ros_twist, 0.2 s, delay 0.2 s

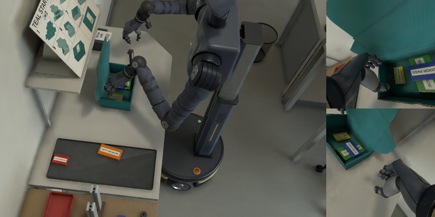R 426 -238 162, -16 -6 -99, 93 34 -17, 30, tips 15 24 124, 21 69 125, 4 69 125, -13 70 122, -27 71 109. L 463 84 128, 0 -1 -100, -93 -36 0, 68, tips 15 -5 125, 21 -88 126, 4 -88 125, -13 -88 122, -27 -89 109. Base. Camera 261 1092 1531, -3 -55 -83, -99 -10 10

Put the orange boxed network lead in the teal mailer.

right_twist: {linear: {x: 0.000, y: 0.000, z: 0.000}, angular: {x: 0.00, y: 0.00, z: 0.00}}
right_gripper: {position: 0.030}
right_thumb: {thumb_x: 0.000, thumb_y: 0.000, thumb_z: 0.000}
right_index: {index_x: 0.000, index_y: 0.000, index_z: 0.000}
right_middle: {middle_x: 0.000, middle_y: 0.000, middle_z: 0.000}
right_ring: {ring_x: 0.000, ring_y: 0.000, ring_z: 0.000}
right_little: {little_x: 0.000, little_y: 0.000, little_z: 0.000}
left_twist: {linear: {x: -0.027, y: 0.279, z: 0.001}, angular: {x: 0.00, y: 0.01, z: 0.94}}
left_gripper: {position: 0.068}
left_thumb: {thumb_x: 0.000, thumb_y: 0.000, thumb_z: 0.000}
left_index: {index_x: 0.000, index_y: 0.000, index_z: 0.000}
left_middle: {middle_x: 0.000, middle_y: 0.000, middle_z: 0.000}
left_ring: {ring_x: 0.000, ring_y: 0.000, ring_z: 0.000}
left_little: {little_x: 0.000, little_y: 0.000, little_z: 0.000}
cmd_vel: {linear: {x: 0.000, y: 0.000}, angular: {z: 0.00}}
